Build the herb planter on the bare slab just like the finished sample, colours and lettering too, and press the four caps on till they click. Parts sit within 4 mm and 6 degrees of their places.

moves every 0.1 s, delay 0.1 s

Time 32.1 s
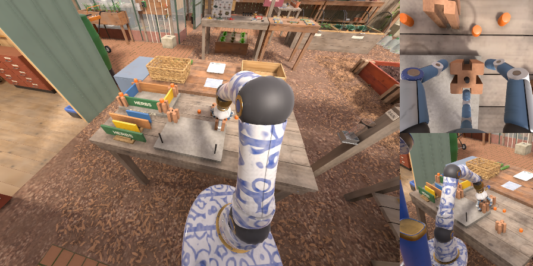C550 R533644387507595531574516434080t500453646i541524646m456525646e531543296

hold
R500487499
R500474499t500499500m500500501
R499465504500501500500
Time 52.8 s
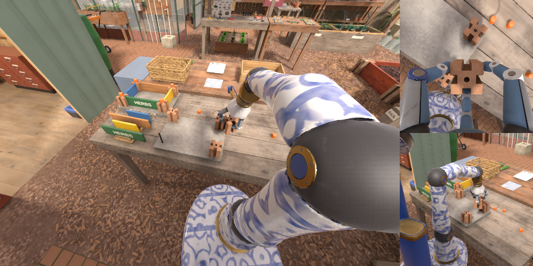C550 R538615358489595529598515488052t500462646i533520647m478513645e537534260

B498509495
B498513493
B498516491
B497520488
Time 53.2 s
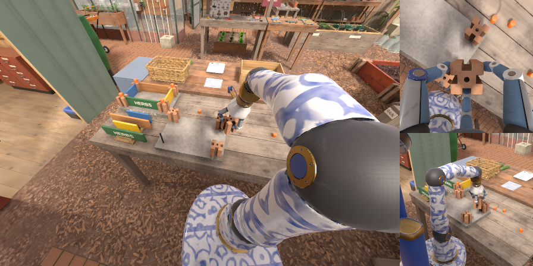C550 R538615358488595529598516488052t500462646i533520647m478513645e537534260

B496523486
B495527484
B495530483
B495533481
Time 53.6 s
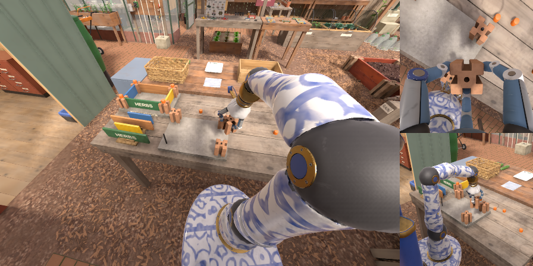C550 R538615358488595529598516488052t500462646i533520647m478513645e537534260

B495535479
B495538478
Rt501525491m504497498 B494541476
B493543475
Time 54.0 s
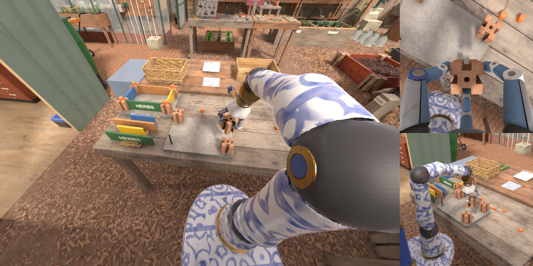C550 R538615358488595529598516488052t500462646i533520647m478513645e537534260

B493545474
B493547473
B493549472
B493550471
